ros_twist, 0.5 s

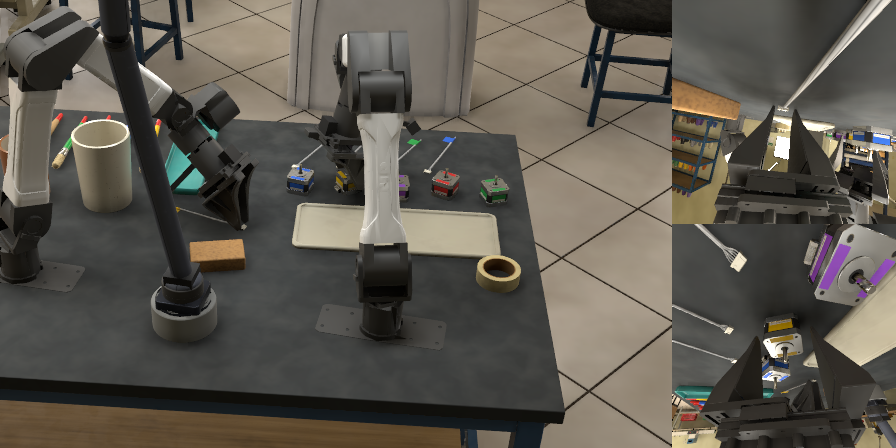R 444 -182 28, -17 20 -96, -79 -61 1, 66. L 270 -12 13, -17 -71 -68, 98 -21 -2, 24. Camera -1174 -436 1050, 81 14 -57, 19 -98 3

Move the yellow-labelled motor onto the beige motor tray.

right_twist: {linear: {x: 0.000, y: 0.000, z: 0.000}, angular: {x: 0.00, y: 0.00, z: 0.00}}
right_gripper: {position: 0.066}
left_twist: {linear: {x: 0.001, y: -0.002, z: 0.005}, angular: {x: -0.02, y: -0.03, z: -0.03}}
left_gripper: {position: 0.024}
